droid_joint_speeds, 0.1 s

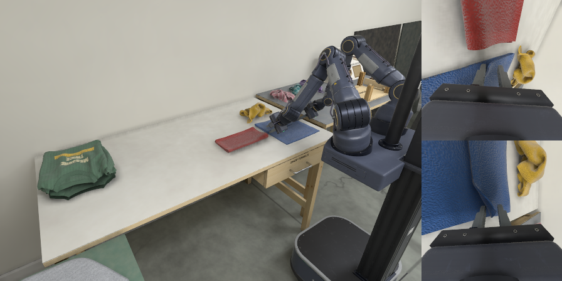R joints -12 62 -20 108 -30 -37 -66, 567 -109 857, 66 34 -67, 71 0 71, 26. L joints -41 78 -49 114 -18 -41 139, 546 138 856, 70 -8 -71, 71 0 70, 27. Torso joints 593. Base. Camera -446 1163 1589, 74 -45 -50, -54 -84 -3

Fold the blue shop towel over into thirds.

[-0.06, -0.06, -0.05, 0.27, 0.11, -0.19, -0.11, 0.76, -0.12, 0.01, -0.02, 0.25, 0.09, -0.17, -0.02, 0.76, -0.006, 0.000, 0.000, 0.00]
